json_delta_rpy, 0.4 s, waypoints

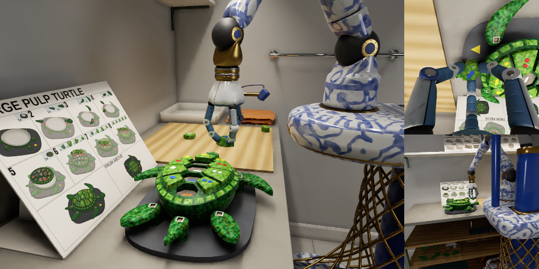R 396 216 933, 0 -2 -100, 51 86 -2, 27, tips 0 -22 146, 19 11 146, -18 10 146. Base. Camera 301 887 1149, 22 -93 -29, -97 -23 -1

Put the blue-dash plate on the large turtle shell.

{"arm": {"position": {"x": 36.9, "y": 134.4, "z": 23.5}, "rotation": {"roll": 0.7, "pitch": 0.1, "yaw": 25.3}, "grip": 0.09, "thumb": {"thumb_x": 0.0, "thumb_y": 6.0, "thumb_z": -2.6}, "index": {"index_x": -7.3, "index_y": -4.4, "index_z": -3.2}, "middle": {"middle_x": 7.3, "middle_y": -4.4, "middle_z": -3.3}}, "base": {"forward": 0.0, "left": 0.1, "turn_left": 0.0}}
